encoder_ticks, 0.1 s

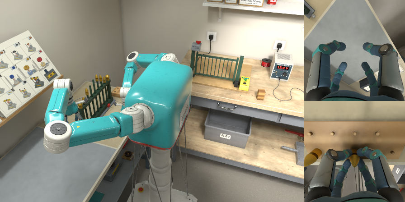R joints 69 39 -93 128 -118 77 62, 270 -122 32, 1 0 -100, -71 -70 -1, 16, tips 0 -15 123, 16 0 124, 0 14 124, -17 0 123. L joints 83 77 -61 122 -73 96 -111, 367 278 299, -1 0 -100, -100 -7 1, 50, tips 0 32 123, 32 0 123, 0 -32 123, -32 0 123. Torso joints 515. Base. Camera -338 1038 1132, 29 -75 -59, -94 -35 -1
2830,2488,989,3499,702,2930,2751,16,0,-15,123,16,0,124,0,14,124,-17,0,123,2996,2925,1350,3438,1220,3138,784,50,0,32,123,32,0,123,0,-32,123,-32,0,123,515,0,0,2048

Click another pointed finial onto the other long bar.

2830,2488,989,3499,702,2930,2751,14,0,-16,123,15,0,123,0,14,123,-12,0,123,2996,2925,1350,3438,1220,3138,784,51,0,32,123,32,0,123,0,-32,123,-32,0,123,515,0,0,2048
